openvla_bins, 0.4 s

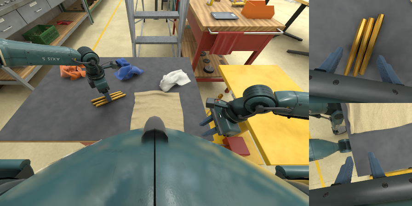R 200 104 462, -35 55 76, 1 -81 58, 34. L -246 -47 594, 0 58 82, 51 70 -50, 75. Base. Head 0 54. Camera 1299, 0 -58 -81

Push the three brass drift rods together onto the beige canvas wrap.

128 128 128 128 128 128 79 129 137 139 128 131 133 174 128 128 128 128 128
